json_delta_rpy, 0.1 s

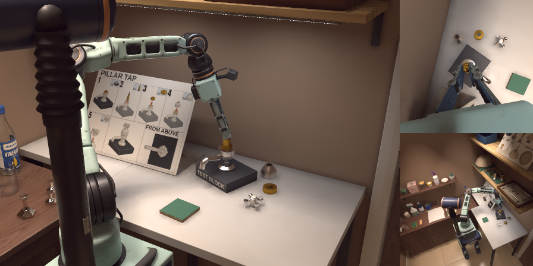R -29 -534 162, -30 -17 -94, -48 87 -1, 16. Base. Camera -587 586 689, 46 -80 -39, -86 -50 0

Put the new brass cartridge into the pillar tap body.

{"arm": {"position": {"x": 0.2, "y": 0.0, "z": -3.5}, "grip": 0.00}}
